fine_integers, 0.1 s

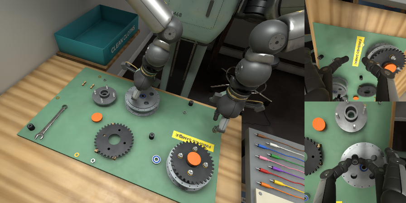R 414 -115 94, -3 -31 -95, -99 -9 6, 14, tips 0 -17 144, 23 79 145, 0 14 146, -23 82 144. L 464 210 144, -1 0 -100, 100 9 -1, 32, tips 0 26 145, 23 -103 129, 0 -24 146, -23 -100 132. Base. Camera 869 65 626, -64 -15 -76, -34 94 10
41428,-11544,9401,21317,-19310,2724,1355,0,-1679,14417,2303,7897,14504,0,1446,14580,-2303,8199,14371,46432,20969,14430,-21206,-23118,121,3203,0,2594,14457,2303,-10251,12887,0,-2379,14620,-2303,-9994,13155,0,0,0

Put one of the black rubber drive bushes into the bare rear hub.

41404,-11755,9438,21324,-19312,2718,0,0,51,13659,2303,7968,14461,0,-1161,13237,-2303,8242,14351,46430,20971,14439,-21200,-23111,103,3174,0,2651,14430,2303,-10290,12866,0,-2416,14629,-2303,-10389,12762,3,-1,2
